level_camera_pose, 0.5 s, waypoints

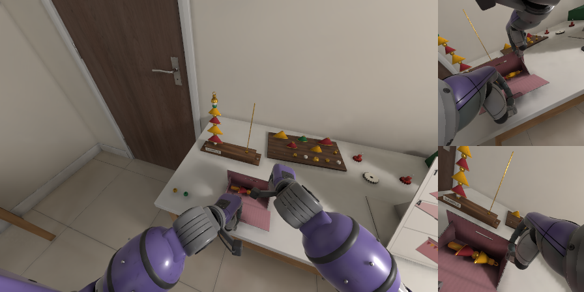R 174 477 311, -4 96 28, 36 -25 90, 0, tips 17 38 106, 19 50 108, 7 45 63, -10 44 56. L 58 517 210, 28 96 0, -36 10 -93, 0, tips 18 -36 106, 20 -49 106, 7 -44 66, -10 -41 59. Base. Camera 565, 0 69 72, 100 0 0
R543619328496596528536475590000t500500500i500500500m500500500r500500500 L514629303528596500464510407000t500500500i500500500m500500500r500500500 B500500500

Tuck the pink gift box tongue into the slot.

R542620325502591541534461585000t502516490i504484487 L515629303543590509465526410000t502484489i502511493m500500497r500498497
